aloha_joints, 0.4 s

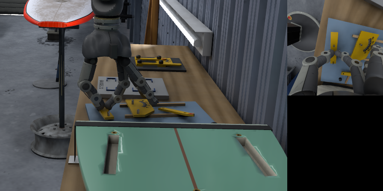R joints -46 44 -17 125 39 20 -32, 420 214 48, 1 1 -100, 95 32 1, 0, tips 0 -14 176, 30 112 167, 0 8 178, -30 112 167. Torso joints 872. Camera 467 -882 414, 4 95 -30, 100 -3 5
[-0.808, 0.759, -0.295, 2.179, 0.677, 0.341, -0.559, 0.00, 0.000, -0.014, 0.176, 0.030, 0.112, 0.167, 0.000, 0.008, 0.178, -0.030, 0.112, 0.167, 0.872]

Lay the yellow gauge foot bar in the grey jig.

[-1.020, 0.791, -0.409, 2.067, 0.620, 0.489, -0.341, 0.00, 0.000, -0.008, 0.173, 0.030, 0.101, 0.173, 0.000, -0.002, 0.173, -0.030, 0.101, 0.173, 0.872]
